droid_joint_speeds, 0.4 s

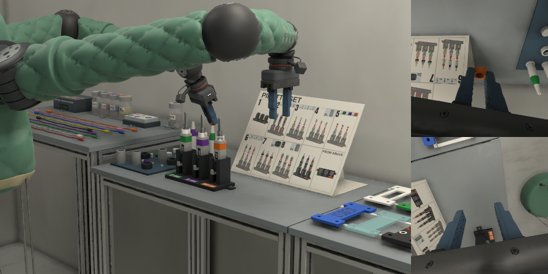R joints 123 66 -122 106 -79 85 -58, 726 -466 274, 0 0 -100, -100 -7 0, 46. L joints 100 25 -107 98 73 -65 67, 861 -31 178, 42 -8 -90, 21 98 1, 17. Torso joints 707. Camera -620 -1731 591, 64 74 -20, 76 -65 0

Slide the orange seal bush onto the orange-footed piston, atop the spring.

[0.00, 0.00, 0.00, 0.00, 0.00, 0.00, 0.00, 0.58, 0.11, -0.23, 0.10, 0.11, 0.07, -0.19, 0.28, 1.00, -0.001]
